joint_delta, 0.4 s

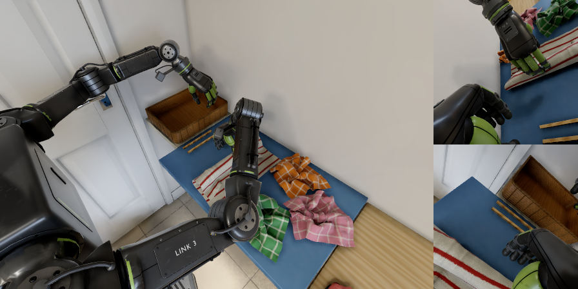R joints 69 11 -53 63 77 -88 -48, 554 -20 89, 0 -15 -99, -1 99 -15, 62, tips 15 8 125, 21 85 126, 4 85 125, -13 86 121, -27 88 109. L joints 84 37 -69 73 94 -70 -39, 608 167 178, 15 7 -99, -37 93 1, 31, tips 15 -24 124, 21 -69 125, 4 -69 126, -12 -70 122, -27 -71 109. Torso joints 367. Base. Camera 192 -406 669, 44 54 -72, 74 -67 -4

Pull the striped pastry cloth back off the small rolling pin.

R528455466443468488504499t500500500i500500500m500500500l500500500 L510520487514498511530501t500500500i500500500m500500500r500500499l499500501 T498 B500500500
